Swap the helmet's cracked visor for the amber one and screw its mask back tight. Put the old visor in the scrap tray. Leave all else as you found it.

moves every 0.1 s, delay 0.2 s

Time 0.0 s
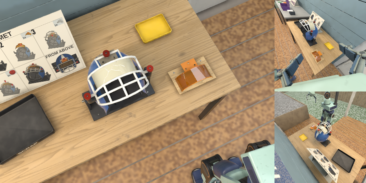C572 R609701349420553527503458591138e633603276

hold
R499500503500499499500
R497501507499497497494
R495503514499495495500
R493503521499492493489
R491504523499490491500
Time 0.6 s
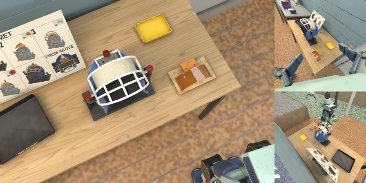C572 R608701352421556524499459591136e633603277

R490504524499489490495
R489504522500489490500
R489504521501489489496
R489504519502488489500
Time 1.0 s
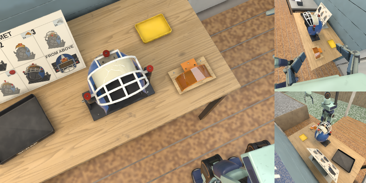C572 R605703362426567510479463590122e634604285

R488505517503487489495
R488505515503487489500
R488505514504486490495
R487506513504486490500
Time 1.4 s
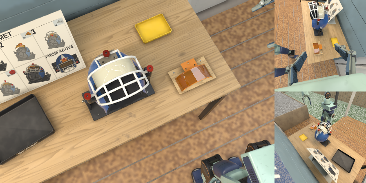C572 R600705370438578499456466583113e634606294

R486506512505485489495
R486506510506484490500
R485506509507482490493
R484507508507480491500
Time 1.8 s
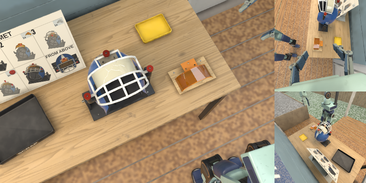C572 R594707375452588491433471568103e631608301

R482508507508479491492
R480509506509477491500
R478509504509476492489
R476510502509473493500
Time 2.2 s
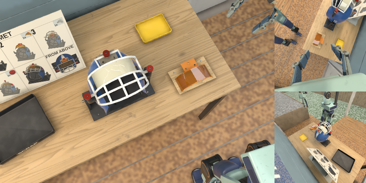C572 R587711379469594489412476541089e627611307

R473512499509469494483
R469513496509466495500
R464515492509462495476
R461517487508460495500
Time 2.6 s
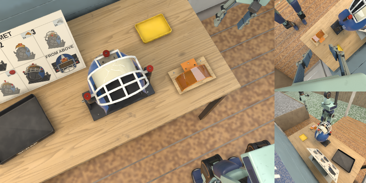C572 R576715379483598491402483496068e621613311

R457519481507457496479
R457518477506458496500
R462516476506461496500
R472512480505469498500
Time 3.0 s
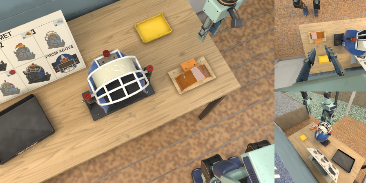C572 R559723373495600495422493438040e613616314

R482508487503478499500
R492504494501488499500
R497501498500495500500
hold
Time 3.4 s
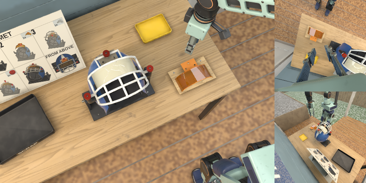C572 R548728366500600500454500411040e607618315

hold
hold
B500502500
B500507500
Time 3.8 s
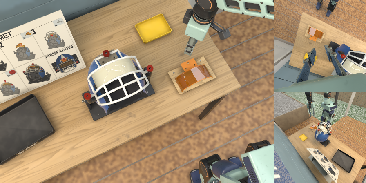C572 R547728366500600500456500410040e606618315

B499513500
B498519500
B498525500
B498529500
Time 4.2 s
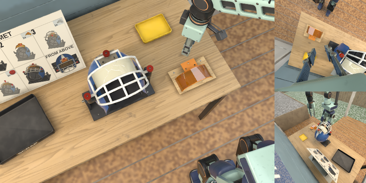C572 R544728365500600500456500410040e604618314

B498532500
B497534500
B497535500
B498533499
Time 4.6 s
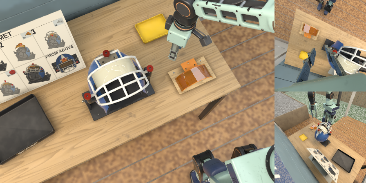C572 R532728360500600500456500410040e593618309

B498532499
B498528500
B498523500
B498518500
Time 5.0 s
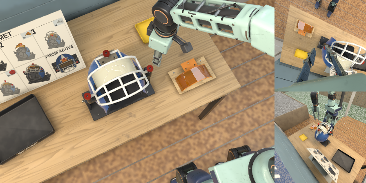C572 R517728354500600500456500410040e576618303

B499513500
B500506500
hold
hold
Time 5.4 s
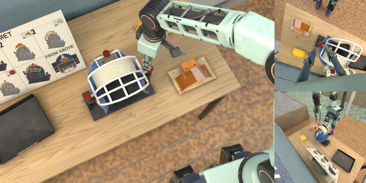C572 R512728352500600500456500410040e571618301

hold
hold
hold
hold
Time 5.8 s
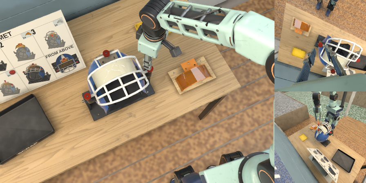C572 R512728352500600500456500410040e571618301

R500507500
R500514500500500500496
R500523500
R499528500500500500494
R499527499
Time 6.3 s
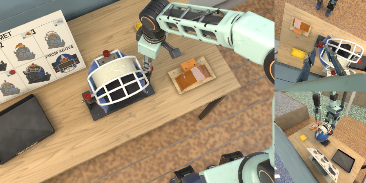C572 R512731352500600500456500410039e570619302

R500522500
R501515500
R500510500
R500505500
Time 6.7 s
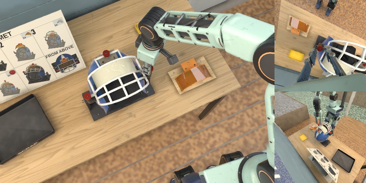C572 R512742352500600500456500410033e567623306

hold
hold
R500500499500500500466
hold
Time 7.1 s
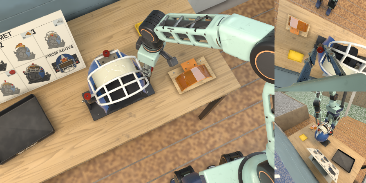C572 R512745352500600500456500410033e567624307

hold
hold
hold
hold
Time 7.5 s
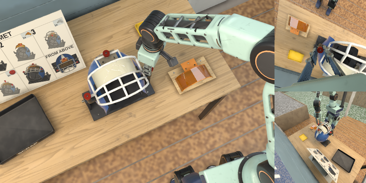C572 R512745352500600500456500410025e567624307

hold
hold
R500500500500475500500
R499500500501450500500
R499500500501441500500
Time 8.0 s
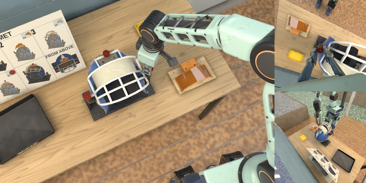C572 R512745352500600500456500410024e567624307

R499500500500441500500
R499500500500440500500
R499500500500440500500
R499499499500440501500
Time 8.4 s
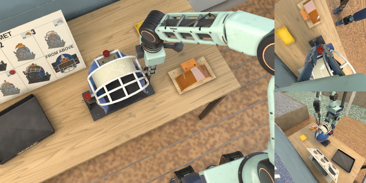C572 R512745352501600500534500406024e571626312

R499499499500445501510
R499499499500466501507
R500499500500493501500
R501501501500524500500
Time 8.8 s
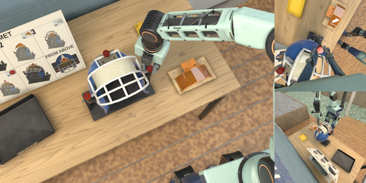C572 R512745352501600500594499466025e577629317

R501501501500548500500
R500500500500558500500
R500499500500560500500e489493489
R500500500499559500500
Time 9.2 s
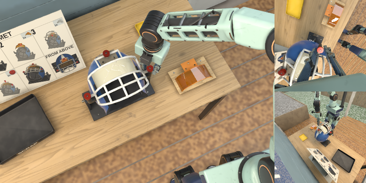C572 R512745352500600500582500443031e575628315

R500500500499559500500
R500500500500559500500
R500500500500555500468
R500500500500534500500
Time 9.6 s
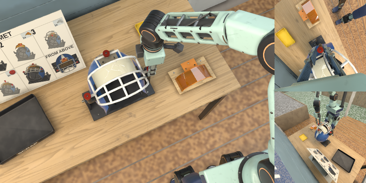C572 R512745352500600500507500400031e570625310

R500500500500507500500
R500500499500476500500
R500500499500452500500
R500500500500441500500
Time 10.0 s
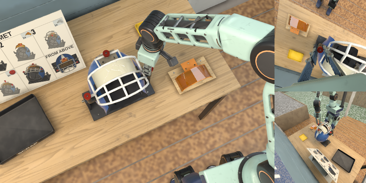C572 R512745352500600500458500409025e567623307

R500500500500441500500
R500500500501441500500
R500500500501441500500
R500500500501442500500
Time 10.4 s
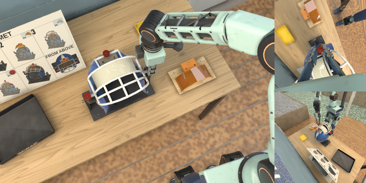C572 R512745352500600500535500406024e572626312

R500500500500445500510
R500500500500466501507
R500500500500493501500
R500500500500524500500
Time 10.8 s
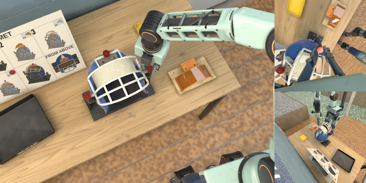C572 R512745352501600500594499466026e577629317

R500500500500548500500
R500500500500558500500
R500500500500559500500
R500500500500560500500
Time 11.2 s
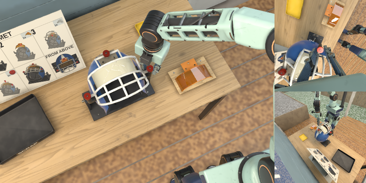C572 R512745352500600500582500443031e575627315

R500500500500559500500e489495490
R500500500499559500500
R500500500499554500468
R500499500500533500500
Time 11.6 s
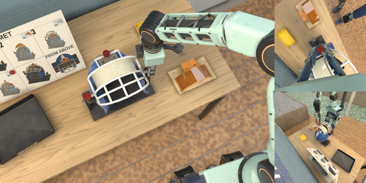C572 R512745352500600500506500400031e570624310

R500499500501507500500
R500500500500476500500
R500500500500452500500
R500500500500443500500
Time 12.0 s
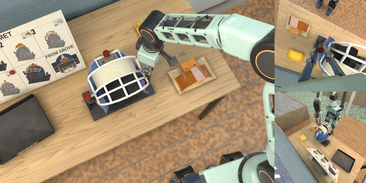C572 R512745352500600500458500409025e567623307

R500499500500441500500
R500499500501441500500
R500499500500441500500
R500499500500441500500
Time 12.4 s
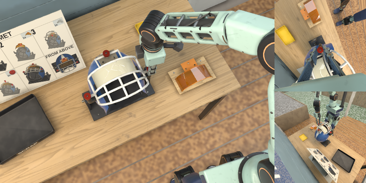C572 R512745352500600500535500406024e572626312

R500499500500445501510
R500499500500466501507
R500500500500493500500
R500501499500524500500
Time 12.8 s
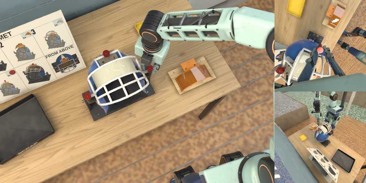C572 R512745352500600500594500466027e577629317

R500500499500548500500
R500500500500558500500
R500500500499558500500
R500500500499559500500
